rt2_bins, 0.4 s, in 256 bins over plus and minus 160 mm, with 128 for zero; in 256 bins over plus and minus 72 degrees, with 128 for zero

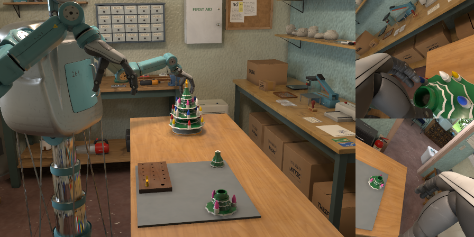R 429 -371 413, 0 0 -100, 100 0 0, 96, tips 15 -12 123, 21 106 124, 4 106 125. L 355 744 168, 1 1 -100, -56 -83 -1, 52, tips 15 -14 124, 24 -80 126, 7 -82 125. Base. Camera 876 -1321 619, -26 93 -28, 96 26 -2

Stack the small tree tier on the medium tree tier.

0 128 128 128 128 128 128 0 128 128 128 128 128 128 128 128 128 110 71 128 128 128 129 157 129 121 127 127 132 127 128 130 127 128 128 128
